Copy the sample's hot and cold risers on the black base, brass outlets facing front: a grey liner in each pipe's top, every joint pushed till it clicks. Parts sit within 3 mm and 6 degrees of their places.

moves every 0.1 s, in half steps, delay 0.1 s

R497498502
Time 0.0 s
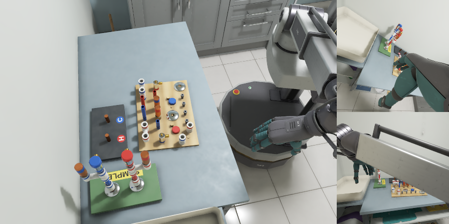C557 R573676333499600500401500515093t515490622i521603619m504605623r487605619l472601598e607636356

Rm500499500
Ri498500500m500485501r500493502l500498501
R500500503i496500500m500461494r500464501l501481507
Ri495500500m501443477r501442485l504457503
Rm502450466r503441464l509441481
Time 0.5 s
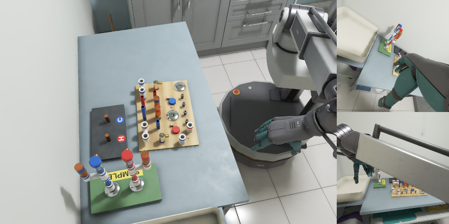C557 R573677333499600500401500515079t515490622i517603619m504565617r487568620l473580605e607636356

Rm502472471r504464462l509453467
Rm501490485r503485473
Rm501498494l503494489
Rm500499498r500499495l501499498
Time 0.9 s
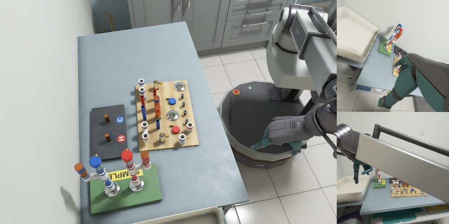C557 R573677333499600500401500515065t515490622i516603619m506537588r491532581l481533574e607636356

R498494501l501499498
R498486501l501500497e502488496
R498474504l501500498e500476497
R498462504r500500499l501500499e500466497
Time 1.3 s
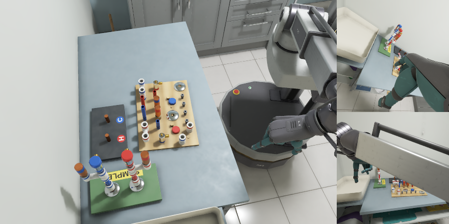C557 R573674333499600500401500515065t515490622i516603619m506536587r491532579l481532572e607633356

R497454502l501500499e500456497
R498446501e499450496
R498442501e501446494
R500446503e500448497
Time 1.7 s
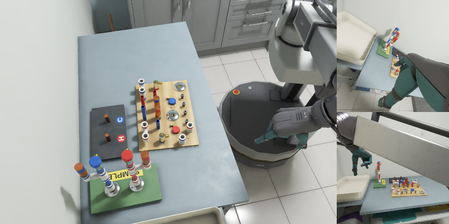C557 R573663333499600500401500515065t515490622i516603619m506536587r491532578l481532571e607623356

R498452504e500454497
R498452504e500454497
R497452502e500454497
R497454502e500456497
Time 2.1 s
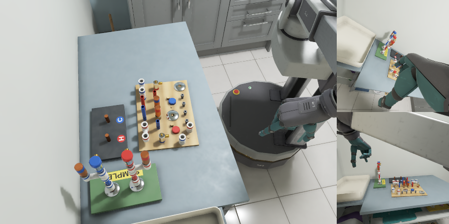C557 R573653333499600500401500515065t515490622i516603619m506536587r491532578l481532571e607613356

R497460502e500462497
R500466503e500468497
R500462503e502464496
R497452502e500454497
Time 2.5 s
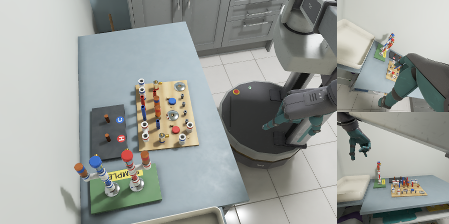C557 R573645333500600500401500515065t515490622i516603619m506536587r491532578l481532571e607605356

R497450502e499454496
R498458504e500460497
R500462503e502462499
R498464501e500464497
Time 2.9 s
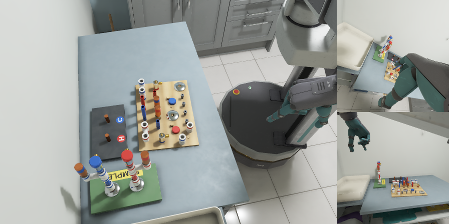C557 R573635333500600500401500515065t515490622i516603619m506536587r491532578l481532571e607595356

R497474502e500474497
R497486502
hold
hold
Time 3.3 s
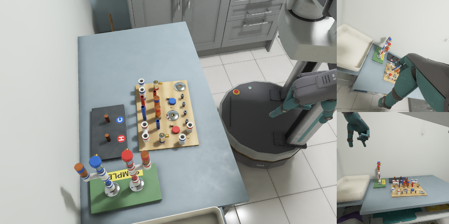C557 R573632333500600500401500515065t515490622i516603619m506536587r491532578l481532571e607592356

hold
R498498504
hold
B500503500
B498509500
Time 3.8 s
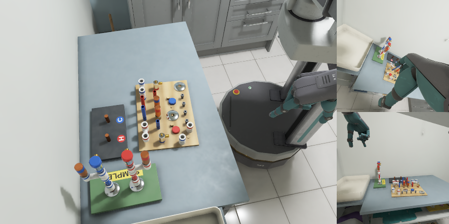C557 R573632333499600499401500515065t515490622i516603619m506536587r491532578l481532571e607592356

B497517500
B495524500
B494531500
B493538500
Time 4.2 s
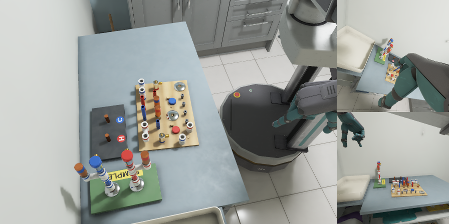C557 R573632323499600499401500515065t515490622i516603619m506536587r491532578l481532571e608592345

B492543500
B492546500
B491548500
B491548500
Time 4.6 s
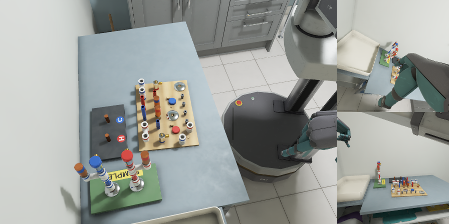C557 R574632303500600500401500515065t515490622i516603619m506536587r491532578l481532571e609592326

B491548500
B492546501
B492541500
B493537500
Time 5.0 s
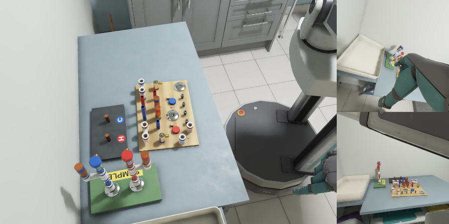C557 R575632284499600500401500515065t515490622i516603619m506536587r491532578l481532571e609592307

B495531500
B496523500
B497515500
hold
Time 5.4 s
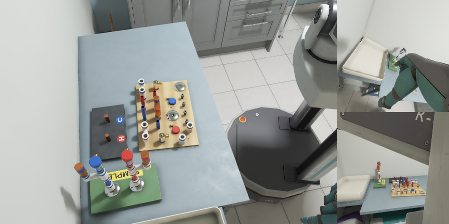C557 R575632273499600500401500515065t515490622i516603619m506536587r491532578l481532571e610592297

hold
hold
hold
hold
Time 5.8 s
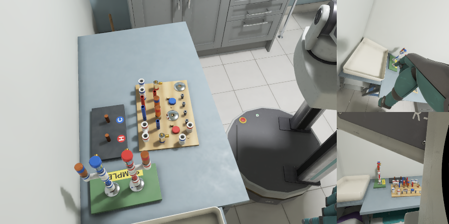C557 R575632274499600499401500515065t515490622i516603619m506536587r491532578l481532571e610592296

R482508516500498500500t500503500i500497501
R464518536499496498500t500507500i499494502
R444532552497494500500t500510500i499492502
R430540563497492500500t500511500i500491502
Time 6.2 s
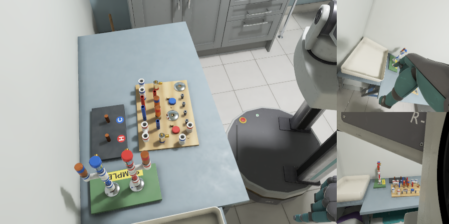C557 R569636279500600499401500512055t515497622i515598620m506536587r491532578l481532571e604595303

R426542568496490498500t500509497i500491498
R425542569496490498500t500511490i500491493
R425544569497492500500t500510487i500492490
R425544569497492500500t501508489
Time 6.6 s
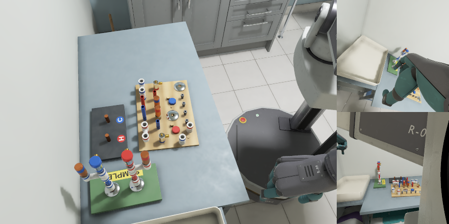C557 R553646293501600497400501505034t515511613i515585615m506536587r491532578l481532571e591604319

R426542568496490501500i500496493
R426542571496490501500t500503499i500496499m500500499
R430544573497492500500t500509498i501489498m500499497r500499496l501500497
R434546575497492500500t500501499i501499498m500501500r500499500l501500500
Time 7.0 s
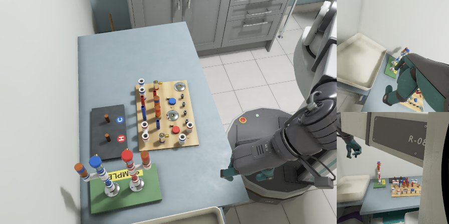C557 R538655307502600494400502498024t516518608i516578610m506536586r491532577l481532570e579613335

R439546578497490500500t500504498i500497498m500500499r500499499l501500500
R443548583497490500500t500496500i500504498m500501502r500500501l500500502
R449546584497490500500m500500501
R454548587496490501500
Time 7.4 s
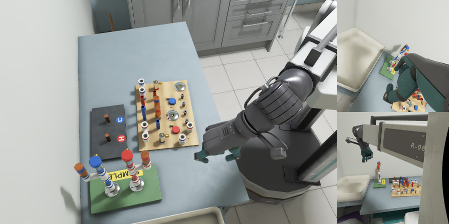C557 R526666324503600492401502490025t516517607i516579607m506536587r491531578l481532570e569622352

R459550591496490501500
R465548591497490500500t500499500
R466548593497490500500
R466548593496492498500
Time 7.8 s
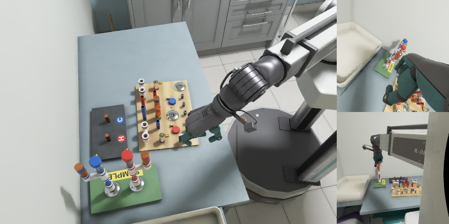C557 R519676343504599490402502482027t516516607i516580607m506536587r491531578l481532570e563631372

R466548593496492498500
R466548593497490500500
R468548592497490500500
R468550592497490500500
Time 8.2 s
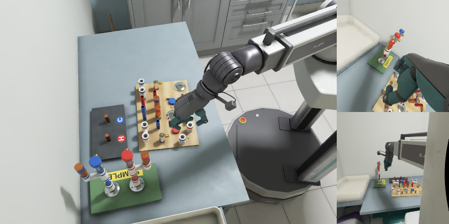C557 R512687362506599488403503475027t516516607i516580607m506536587r491531578l481532570e557640390

R471548592497490500500
R475548594497490500500
R481546592497492500500
R485544591497492500500
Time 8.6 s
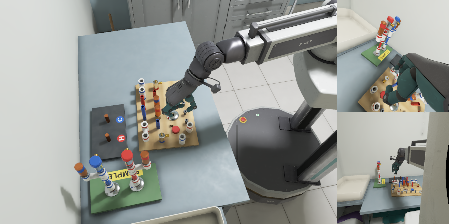C557 R507697381507599486405502468027t516516607i516580607m506536587r491531578l481532570e552649408

R492544590497492500500
R496542589499492498500
R503540584499492498500
R506540585499492498500
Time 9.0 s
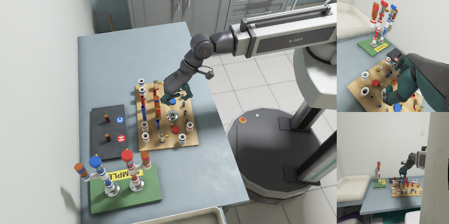C557 R506706399509598484407502462027t516516607i516580607m506536587r491531578l481532570e551656425

R509536582497492500500
R510536584499492498500
R510538584499492498500
R512538583499492498500
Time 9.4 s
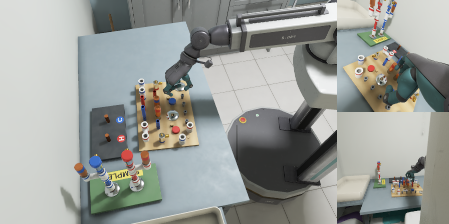C557 R508714417510598483410502457027t516516607i516580607m506536587r491531578l481532570e552663440

R510536581499492498500
R510536581499492498500
R510538581497492500500
R510536581497494500500
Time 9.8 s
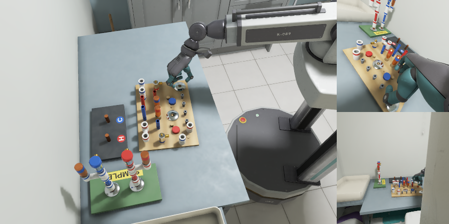C557 R511722434511598482413501451027t516516607i516580607m506536587r491531578l481532570e552670456

R508530568499494498500
R504522550
R503512526
hold
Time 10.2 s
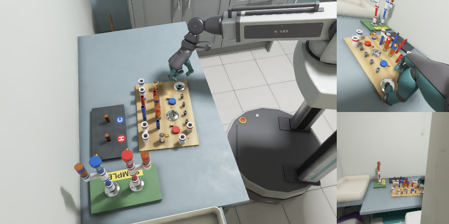C557 R513727445512597481414501449027t516516607i516580607m506536587r491531578l481532570e552674465

R500500503
hold
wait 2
R492516503500498500500
R488532504
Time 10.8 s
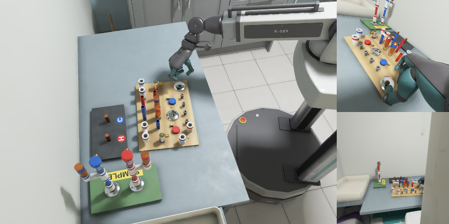C557 R513727445512598482414501449027t516516607i516580607m506536587r491531578l481532570e552675465

R488538504
R492534503
R497520502
hold
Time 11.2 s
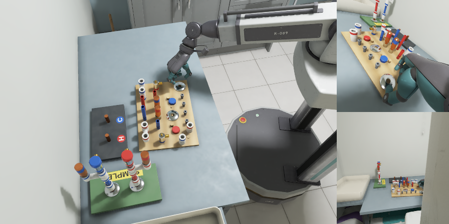C557 R511735445513597482415501448027t516516607i516580607m506536587r491531578l481532570e549680466

R500500503
hold
R498500501499500498500
hold
R500512500
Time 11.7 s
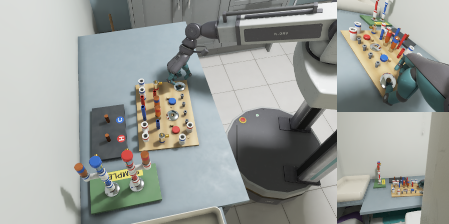C557 R511735446513597481415501448027t516516607i516580607m506536587r491531578l481532570e549680466

R502532499
R502542499
R500538500
R498526501
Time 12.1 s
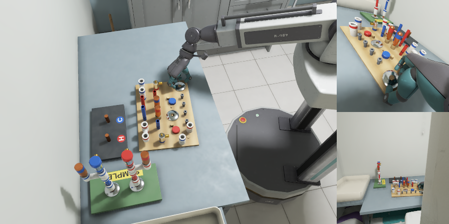C557 R511742445513597481415501448027t516516607i516580607m506536587r491531578l481532570e549686466

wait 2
Rt500502499i500499498
Rt501505498i501496498
R500500503i501495499
Ri500501500
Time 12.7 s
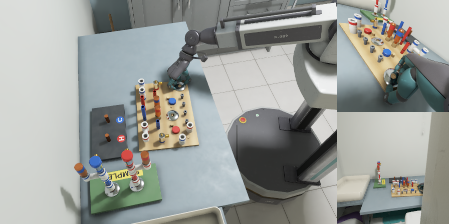C557 R511744445513597481415501448023t517519606i517578605m506536587r491531578l481532570e549688466

Rt499504500i500495499m500499499r500500499l501500499
Rt499503500m500499497r500499497l501500498
Rt500504499i501494498m500498496r500499496l502500497
Ri501496499m500499496r500499496l501500497
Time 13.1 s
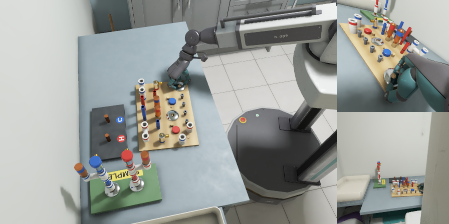C557 R511743445513597481415501448021t516520606i517576605m506535585r491531576l482532569e549687466

Rr500499497l501500498
Rt500505499i500495499m500500498r500500497
Rt500506498i500494499m500499498r500500497l501500498
Rt501507498m500499497r500500497
Rt501508498i501493498r500499496l501500498
Ri501492498m501500497
Rt500509498i501491498r500500497l501500498
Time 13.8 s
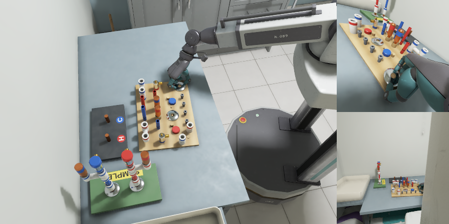C557 R511743445513597481415501448020t517520606i517576605m507534578r492529570l482531563e549687466

Rt500510497i501490497m500499497r500500497
hold
Rt501512497i502489497m500499498r500500497l501500499
hold
Rt501513496i502487496m500500498r500500497l501500498
hold
R499498498t501514495i502486495m500500497r499500497l501500498
R497478500
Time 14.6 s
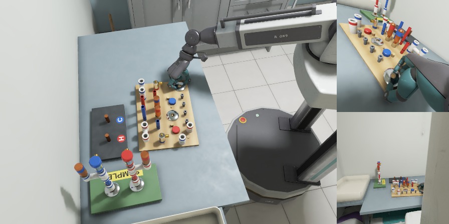C557 R511743445513597481415501448019t517520606i517576605m507533574r492529566l483531559e549687466

R493456498
R470442485500504500500t500515495i502485495m500500498r500500498l501500499
R445438472500508500500
R428442463500512500500
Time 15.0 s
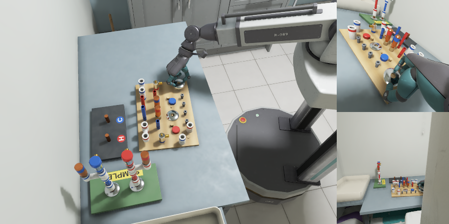C557 R507734443513597481414502450019t517521606i516576605m507533571r492529564l483531557e545678463

R418446457500514500500
R417452456498512501500
R417454456498512501500
R416456454498514501500
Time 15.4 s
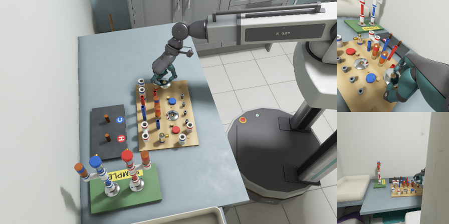C557 R490722434511597480410502457019t516521606i516576605m507533570r492529564l483531557e531669454

R416460454498514501500
R413464454500514503500
R410470454501514502500
R409476452500514500500
